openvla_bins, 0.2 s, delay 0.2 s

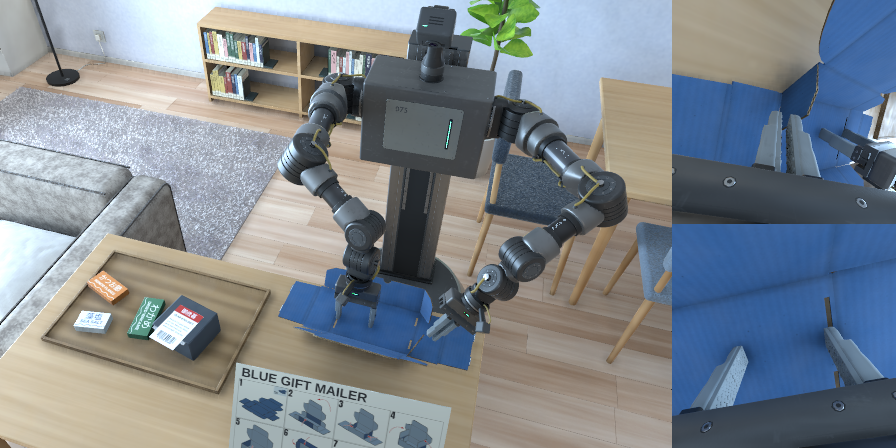R 50 250 1497, -6 81 58, -95 -22 21, 78. L 242 271 1390, -64 65 42, -76 -61 -22, 7. Base. Camera 1227, 1 -73 -69

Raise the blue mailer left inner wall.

128 128 128 128 128 128 182 148 131 135 107 147 102 148 128 128 128
